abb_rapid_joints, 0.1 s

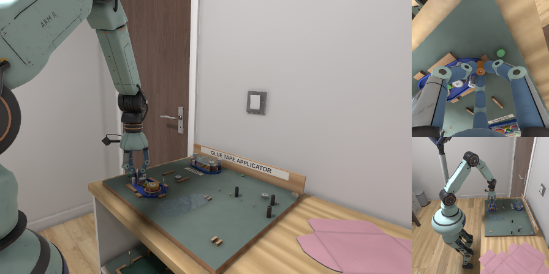R joints -33 34 110 -6 31 14, 381 258 47, -1 0 -100, 92 40 -1, 10, tips 0 -14 146, 12 7 146, -10 6 146. Torso joints 303. Base. Camera 15 -418 357, 72 66 -23, 68 -73 4
MoveAbsJ [-33.0,34.4,110.1,-5.8,31.2,14.3], vmax, fine, tool0;
g_MoveTo 10.1;
Set_thumb [0.0,-13.5,145.8];
Set_index [11.9,6.9,145.8];
Set_middle [-10.3,6.1,146.3];
Set_torso [303.3];
Set_base [0.0,0.0,0.0];

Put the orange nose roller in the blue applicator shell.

MoveAbsJ [-32.9,34.9,110.2,-5.9,30.6,14.4], vmax, fine, tool0;
g_MoveTo 0.0;
Set_thumb [0.0,-4.2,141.1];
Set_index [-0.3,0.3,138.9];
Set_middle [2.6,-1.2,138.6];
Set_base [-0.1,0.0,0.0];
